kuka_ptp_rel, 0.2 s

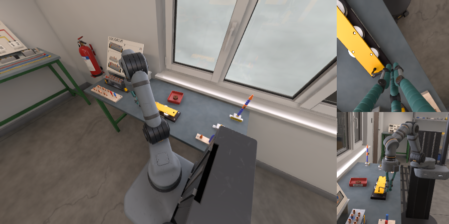R joints 44 -12 28 91 -20 72 -62, 498 -315 75, -1 0 -100, -17 99 0, 9. Torso joints 629. Base. Head -59 49. Camera -22 102 670, 34 -56 -75, -86 -51 0

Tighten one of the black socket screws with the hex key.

PTP_REL {A1 -1.90, A2 2.53, A3 2.87, A4 -4.87, A5 -1.01, A6 2.67, A7 10.15}
GRIP(0.0)
